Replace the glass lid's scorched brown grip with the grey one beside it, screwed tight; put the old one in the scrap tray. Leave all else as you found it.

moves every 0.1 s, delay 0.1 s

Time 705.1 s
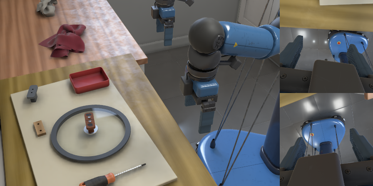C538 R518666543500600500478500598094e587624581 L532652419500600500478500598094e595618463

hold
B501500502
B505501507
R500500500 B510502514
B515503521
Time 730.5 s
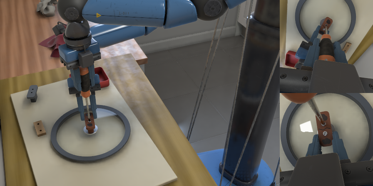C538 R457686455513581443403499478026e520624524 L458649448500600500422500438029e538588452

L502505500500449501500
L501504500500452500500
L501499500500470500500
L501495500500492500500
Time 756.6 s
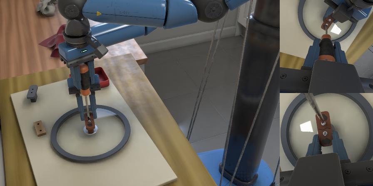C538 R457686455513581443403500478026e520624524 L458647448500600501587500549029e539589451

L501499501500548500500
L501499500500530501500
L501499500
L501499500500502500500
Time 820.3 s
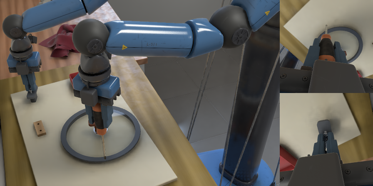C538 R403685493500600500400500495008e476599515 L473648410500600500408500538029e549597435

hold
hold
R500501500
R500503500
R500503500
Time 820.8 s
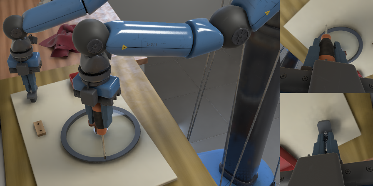C538 R404686493500600500400500495008e476599515 L473648410500600500408500538029e549597435

R500503500500501500500
R500502501500506500500
R500500501500511500500
R500499500500517500500
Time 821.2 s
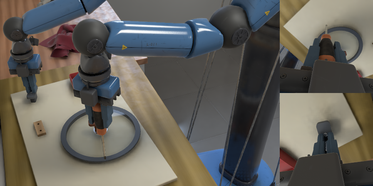C538 R403687493500600500400500501008e475598514 L473648410500600500408500538029e549597435

R501499500500521500500
R501500500500518500500
R501500500500513500500
R500499500500507500500
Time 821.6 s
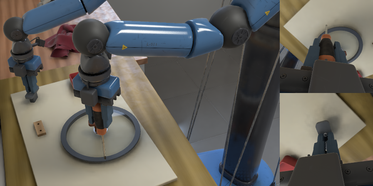C538 R404687493500600500404500528008e475598514 L473648410500600500408500538029e549597435

hold
hold
hold
R500500500500500500535
hold
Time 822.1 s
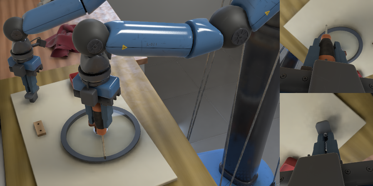C538 R404687493500600500405500532008e475598514 L473648410500600500408500538029e549597435

hold
hold
hold
hold
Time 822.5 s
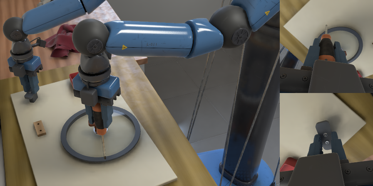C538 R403687493500600500405500532029e474598514 L473648410500600500408500538029e549597435

hold
hold
R502493500500499500500
R503483498500497500500
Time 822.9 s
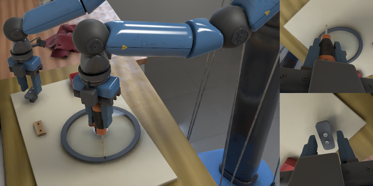C538 R404687493500600500405500532043e474598514 L473648410500600500408500538029e549597435

R509481494500491500500
R519488487500483500500
R526495483500477500500
R528496481500475500500
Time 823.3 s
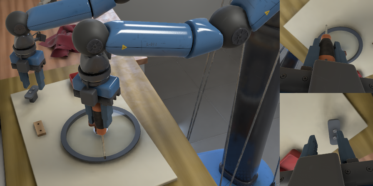C538 R409681489500600500401500513043e482605515 L473648411500600500408500538029e548597435

R527496481500474500500
R527496481500474500500
R527497481500474500500
R527497481500474499500
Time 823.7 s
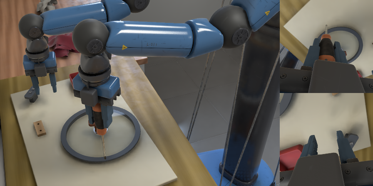C538 R421679481500600500403500474043e493612514 L473648410500600500408500538029e548597435

R527497481500475499500
R527497481500475500500
R528498481500474500500
R527500481500474500500
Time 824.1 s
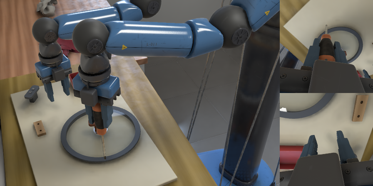C538 R433678473500600500421500439043e501616513 L473648410500600500408500538029e548597435

R527501481500475500500
R527501482500475499500
R526501482500475499500
R527501481500475500500
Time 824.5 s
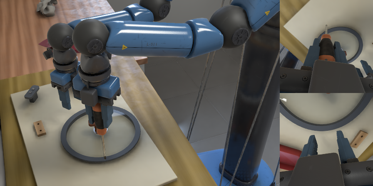C538 R445678464500600501451501413043e509619512 L473648410500600500408500538029e548597435

R527500481499474500500
R527501481499474499500
R526501481500475500500
R526501482500476500500
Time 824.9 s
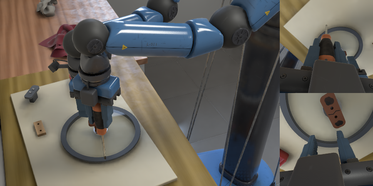C538 R457679456500600500488500401043e514621511 L473648410500600500408500538029e548597435

R522501485500479499500
R516500489500484499500
R510500493499491500500
R505500497499496500500
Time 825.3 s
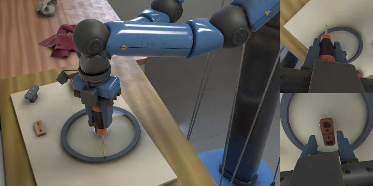C538 R466679450500600501517500401043e518621510 L473648410500600500408500538029e548597435

R501500500500499500500
hold
R500499500
R500502500500501500500
R499509500500502500500
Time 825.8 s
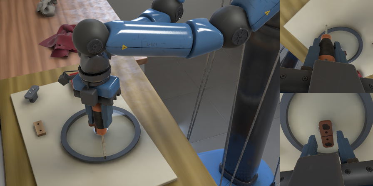C538 R466679450500600500518500402043e518621510 L473648410500600500408500538029e549597435

R499513500500503500500
R499513500500503500500
R499510500499502500500
hold
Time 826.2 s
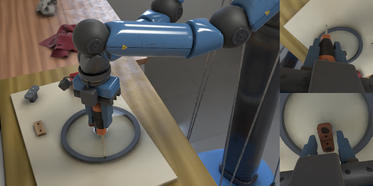C538 R466685449500600500515500401043e518621510 L473648410500600500408500538029e549597435

R500500500500501500500
hold
hold
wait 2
R501501500
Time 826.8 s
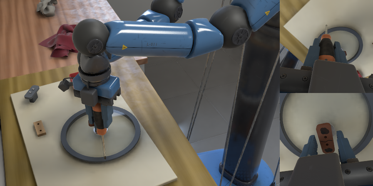C538 R465685449500600500513500401043e518621510 L473648410500600500408500538029e549597435

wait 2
R500499500
hold
R500499500500500500460
R500500500500500500460
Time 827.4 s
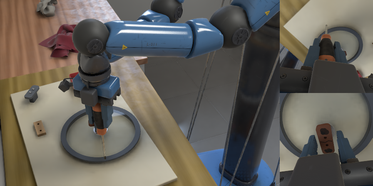C538 R466686449500600500514500401043e518621510 L473648410500600500408500538029e549597435

R500500500500500500460
R501500500500500500460
R501499500
hold
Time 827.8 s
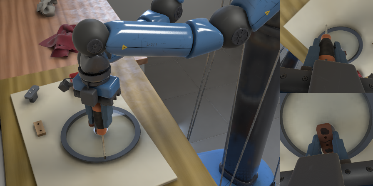C538 R466686449500600500514500401027e518621510 L473648410500600500408500538029e548597435

hold
R500500500500502500500
R499500500500506500500
R498499501500511500500
R497499501500516500500
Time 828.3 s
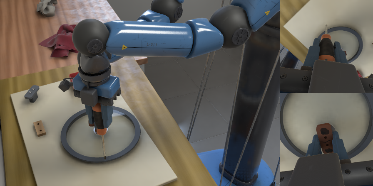C538 R465686449500600500509500400027e517621510 L473648410500600500408500538029e549597435

R496499500500522500500
R496499500500527501500
R495499501500530501500
R495499501500532500500
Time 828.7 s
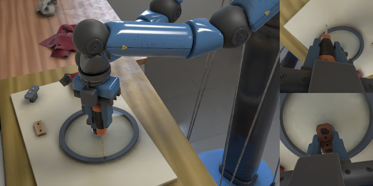C538 R464686449500600500478500402027e517621509 L473648410500600500408500538029e549597435

R494499501500534500500
R494499501500535500500
R494500501500535500500
R495500501500534500500
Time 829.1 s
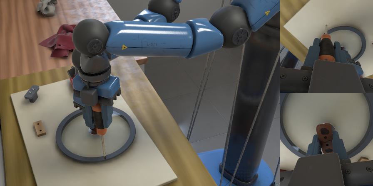C538 R461685450500600500433500425027e515620508 L473648410500600500408500538029e549597435

R495500502500531500500
R496500502500528500500
R497500501500523500500
R497500501500519500500
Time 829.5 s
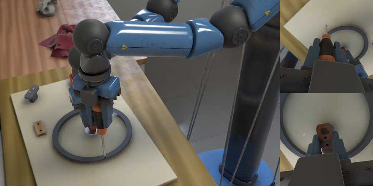C538 R459685450500600500407500464027e514620508 L473648410500600500408500538029e549597435

R498499501500513500500
R499499500500507500500
R500499500500500500500
R500499500500495500500
